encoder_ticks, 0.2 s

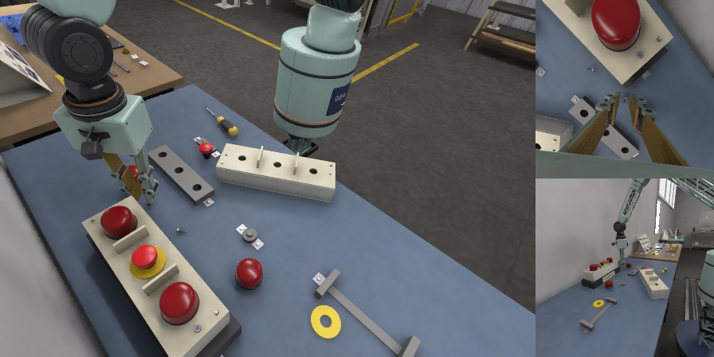R joints 86 49 101 0 32 145, 91 -780 64, 0 4 -100, -78 -63 -2, 25. Torso joints 226. Base. Camera 557 -882 569, -43 52 -74, 71 70 8
3022,2605,3196,2049,2413,3700,25,226,0,0,2048

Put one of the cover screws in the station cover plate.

3023,2619,3209,2047,2364,3779,25,226,0,0,2048
